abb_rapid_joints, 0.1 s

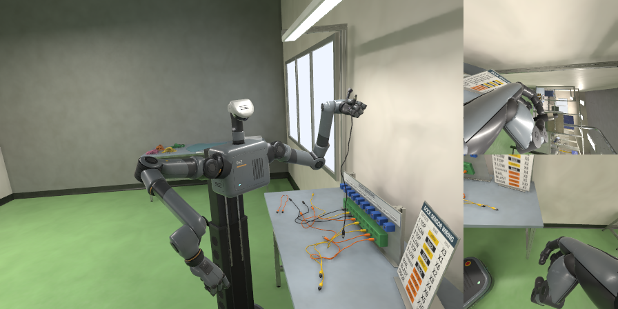R joints 15 106 -40 106 123 -47 -16, 424 -450 194, -38 17 -91, 89 34 -31, 12, tips 18 26 107, 26 66 109, 6 44 75, -13 40 67. L joints 17 62 47 120 104 -68 125, 473 348 748, 34 -87 36, -86 -13 49, 1, tips 16 -33 107, 25 -56 110, 6 -44 64, -13 -42 57. Torso joints 811. Base. Camera 1200 -887 849, -79 57 -22, 60 79 -9
T_ROB_R: MoveAbsJ [15.1,105.8,-39.6,106.3,123.1,-47.1,-15.8], vmax, fine, tool0;
T_ROB_R: g_MoveTo 12.2;
T_ROB_R: Set_thumb [17.6,26.3,107.5];
T_ROB_R: Set_index [25.7,66.3,108.6];
T_ROB_R: Set_middle [5.6,43.6,75.1];
T_ROB_R: Set_ring [-13.1,40.4,66.9];
T_ROB_L: MoveAbsJ [16.8,62.4,47.3,120.4,103.7,-68.1,124.6], vmax, fine, tool0;
T_ROB_L: g_MoveTo 0.7;
T_ROB_L: Set_thumb [16.3,-32.8,107.5];
T_ROB_L: Set_index [24.7,-55.9,109.5];
T_ROB_L: Set_middle [5.6,-43.9,63.6];
T_ROB_L: Set_ring [-13.5,-41.9,56.9];
Set_torso [811.3];
Set_base [0.0,0.0,0.0];

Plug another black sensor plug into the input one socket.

T_ROB_R: g_MoveTo 12.5;
T_ROB_R: Set_thumb [17.5,26.3,107.4];
T_ROB_R: Set_index [25.7,66.7,108.5];
T_ROB_R: Set_middle [5.6,43.7,74.3];
T_ROB_R: Set_ring [-13.1,40.4,67.6];
T_ROB_L: g_MoveTo 0.0;
T_ROB_L: Set_thumb [19.4,-44.5,101.7];
T_ROB_L: Set_index [23.8,-44.1,102.1];
T_ROB_L: Set_middle [5.6,-43.9,64.0];
T_ROB_L: Set_ring [-13.2,-41.1,57.4];
